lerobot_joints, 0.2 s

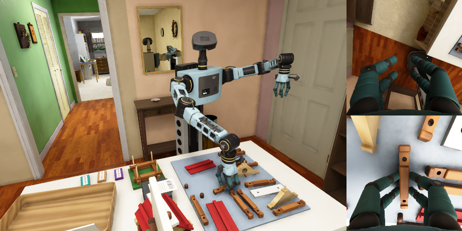R joints 78 35 -96 39 94 -73 14, 600 -375 30, 0 0 -100, 98 -18 0, 13, tips 19 -14 130, 19 15 131, -19 15 130, -19 -15 130. L joints 102 61 -82 100 -81 107 -49, 465 295 302, 0 0 -100, 0 -100 0, 27, tips 19 22 131, 19 -22 131, -19 -22 131, -19 22 131. Torso joints 703. Base. Camera 1081 -997 674, -76 54 -36, 59 80 -5
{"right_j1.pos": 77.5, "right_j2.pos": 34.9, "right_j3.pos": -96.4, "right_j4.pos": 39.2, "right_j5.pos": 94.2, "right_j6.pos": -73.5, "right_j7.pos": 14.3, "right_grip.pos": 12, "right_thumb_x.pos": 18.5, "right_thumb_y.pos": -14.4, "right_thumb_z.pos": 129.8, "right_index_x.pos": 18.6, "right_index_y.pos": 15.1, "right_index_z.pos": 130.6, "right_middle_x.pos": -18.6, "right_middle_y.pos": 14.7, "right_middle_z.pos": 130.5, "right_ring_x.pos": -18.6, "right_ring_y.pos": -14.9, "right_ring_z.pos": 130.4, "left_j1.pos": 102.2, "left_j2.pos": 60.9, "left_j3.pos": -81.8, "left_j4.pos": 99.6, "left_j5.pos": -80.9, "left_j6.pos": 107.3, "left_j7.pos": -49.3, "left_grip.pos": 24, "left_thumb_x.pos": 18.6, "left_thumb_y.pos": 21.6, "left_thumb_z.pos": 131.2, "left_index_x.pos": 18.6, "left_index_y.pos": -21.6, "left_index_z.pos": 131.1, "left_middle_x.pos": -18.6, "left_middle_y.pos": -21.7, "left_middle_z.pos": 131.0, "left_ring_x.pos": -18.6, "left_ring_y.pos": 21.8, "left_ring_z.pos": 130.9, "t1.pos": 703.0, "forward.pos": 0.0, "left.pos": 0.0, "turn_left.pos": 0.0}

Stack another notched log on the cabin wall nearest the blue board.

{"right_j1.pos": 77.5, "right_j2.pos": 34.9, "right_j3.pos": -96.4, "right_j4.pos": 39.2, "right_j5.pos": 94.2, "right_j6.pos": -73.5, "right_j7.pos": 14.3, "right_grip.pos": 0, "right_thumb_x.pos": 18.5, "right_thumb_y.pos": 14.4, "right_thumb_z.pos": 111.8, "right_index_x.pos": 18.6, "right_index_y.pos": -28.4, "right_index_z.pos": 96.7, "right_middle_x.pos": -18.6, "right_middle_y.pos": -27.9, "right_middle_z.pos": 97.7, "right_ring_x.pos": -18.6, "right_ring_y.pos": 28.1, "right_ring_z.pos": 96.7, "left_j1.pos": 102.2, "left_j2.pos": 60.9, "left_j3.pos": -81.8, "left_j4.pos": 99.7, "left_j5.pos": -80.9, "left_j6.pos": 107.3, "left_j7.pos": -49.3, "left_grip.pos": 24, "left_thumb_x.pos": 18.6, "left_thumb_y.pos": 21.8, "left_thumb_z.pos": 131.3, "left_index_x.pos": 18.6, "left_index_y.pos": -21.6, "left_index_z.pos": 130.6, "left_middle_x.pos": -18.6, "left_middle_y.pos": -22.1, "left_middle_z.pos": 130.6, "left_ring_x.pos": -18.6, "left_ring_y.pos": 22.2, "left_ring_z.pos": 130.6, "t1.pos": 703.1, "forward.pos": -0.1, "left.pos": 0.1, "turn_left.pos": 0.0}
